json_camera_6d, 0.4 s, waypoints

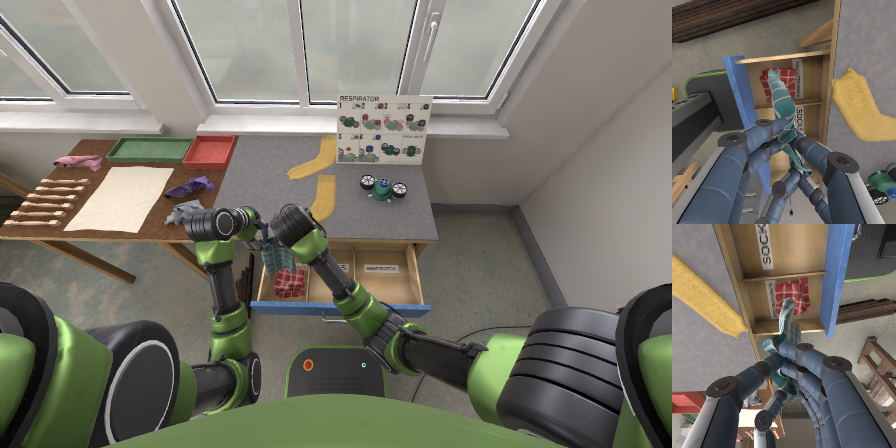R -153 47 736, -28 47 84, -2 87 -50, 0, tips 0 -8 144, 12 3 146, -12 3 147. L -221 59 740, 16 52 84, 21 -85 49, 0, tips 0 9 146, 12 -3 146, -12 -3 147. Base. Head 0 57. Camera 1601, 0 -54 -84
{"right": {"position": [-0.153, 0.047, 0.736], "rotation": [0.960, 0.159, 0.230, -0.024, 0.867, -0.498], "gripper": 0.000, "thumb": [0.000, -0.008, 0.144], "index": [0.012, 0.003, 0.146], "middle": [-0.012, 0.003, 0.147]}, "left": {"position": [-0.221, 0.059, 0.740], "rotation": [-0.965, -0.100, 0.242, 0.210, -0.848, 0.488], "gripper": 0.000, "thumb": [0.000, 0.009, 0.146], "index": [0.012, -0.003, 0.146], "middle": [-0.012, -0.003, 0.147]}, "base": [0.000, 0.000, 0.000], "head": [0.002, 0.999]}

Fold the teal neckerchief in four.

{"right": {"position": [-0.150, 0.035, 0.768], "rotation": [0.957, 0.145, 0.251, -0.001, 0.867, -0.498], "gripper": 0.000, "thumb": [0.000, 0.003, 0.139], "index": [0.012, -0.004, 0.142], "middle": [-0.012, -0.006, 0.142]}, "left": {"position": [-0.218, 0.049, 0.771], "rotation": [-0.971, -0.088, 0.221, 0.189, -0.849, 0.493], "gripper": 0.000, "thumb": [0.000, -0.020, 0.129], "index": [0.012, 0.017, 0.135], "middle": [-0.012, 0.018, 0.135]}, "base": [0.000, 0.000, 0.000], "head": [0.002, 0.999]}
